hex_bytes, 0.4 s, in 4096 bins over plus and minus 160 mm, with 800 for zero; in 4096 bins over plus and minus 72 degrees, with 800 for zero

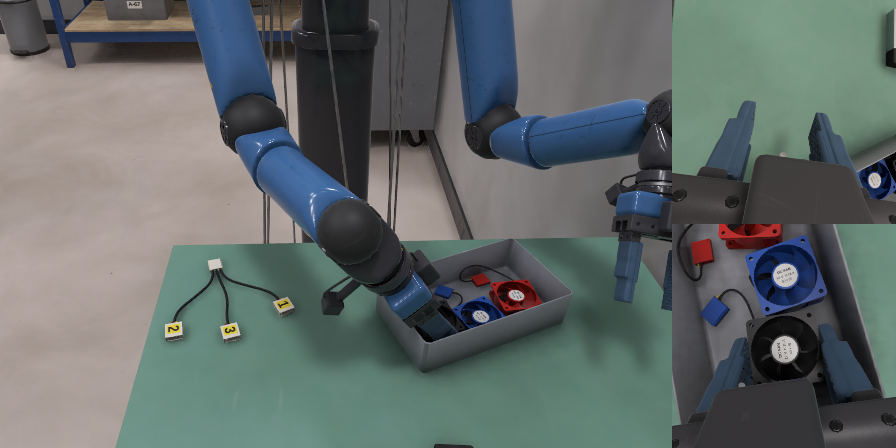R 142 597 590, 55 81 19, 33 0 -95, 60. L 387 504 535, -17 77 -62, -98 -14 10, 50. Camera 631, 0 60 80, 100 -1 0

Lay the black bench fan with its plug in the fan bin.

7D48038298008008003F280080080080080080078A
